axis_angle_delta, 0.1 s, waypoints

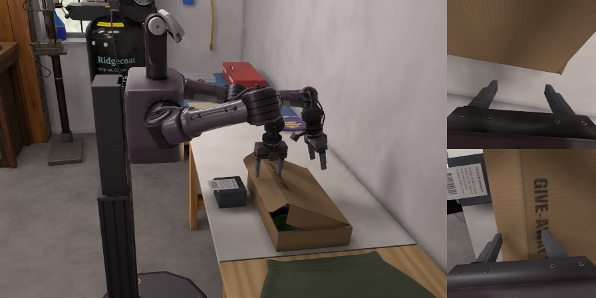R 448 -83 189, 1 7 -100, 100 1 1, 71. L 690 33 164, 25 -1 -97, -10 99 -4, 86. Base. Camera 47 -1327 902, 16 89 -43, 99 -16 4

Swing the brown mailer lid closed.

right position: 0.0 0.0 0.0; rotation: -0.40 0.83 0.39 0.1
left position: 0.2 -0.1 -0.2; rotation: 0.49 -0.87 -0.02 0.1
base: 0.0 -0.1 0.0
